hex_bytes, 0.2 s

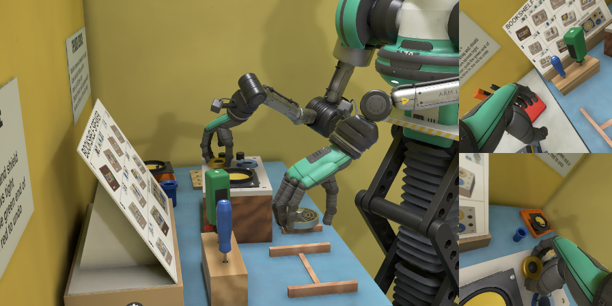R -36 443 1371, -1 100 0, -71 0 70, 46, tips 14 15 125, 24 76 125, 6 77 125, -10 44 56, -22 42 51. L 125 389 869, 0 100 0, 99 0 10, 56, tips 15 -11 124, 21 -82 125, 4 -82 125, -13 -83 122, -28 -84 109. Base. Camera 593, 0 30 96, 100 2 0

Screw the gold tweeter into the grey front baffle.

80084377475C7FF7F87E97FF7F08038038178038008158048008008008008008008008008008008008006AE800800800800800800800800800800800800800800800800800800
